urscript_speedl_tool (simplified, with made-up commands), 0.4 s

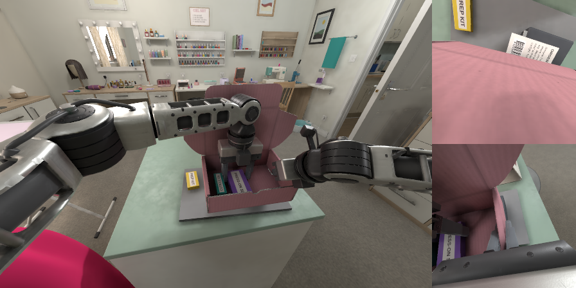R 193 308 330, -11 74 67, 99 0 15, 9. L 63 317 323, 0 100 0, 99 0 16, 63. Base. Head -8 32. Camera 457, 0 53 85, 100 0 0

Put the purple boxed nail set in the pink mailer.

right: speedl(in_tool([0.000, 0.000, 0.000, 0.00, 0.00, 0.00]), a=5)
right: rq_move(255)
left: speedl(in_tool([-0.023, -0.001, -0.099, 0.00, 0.00, 0.00]), a=5)
left: rq_move(109)
set_base([0.000, 0.000, 0.000])
set_head([0.00, 0.00])
